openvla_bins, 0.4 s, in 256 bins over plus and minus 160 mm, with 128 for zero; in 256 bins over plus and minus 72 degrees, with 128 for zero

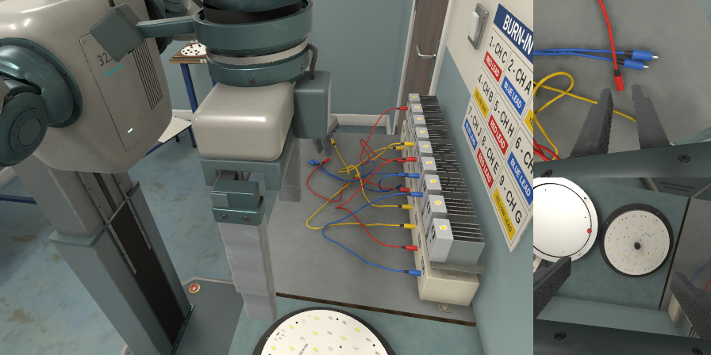R 10 58 322, 9 78 62, 21 -63 75, 128. L 196 -92 1159, 30 58 76, -75 -36 56, 25. Base. Camera 720, -9 -78 -62

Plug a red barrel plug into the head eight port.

128 128 128 128 128 128 255 128 129 127 128 128 128 50 128 128 128
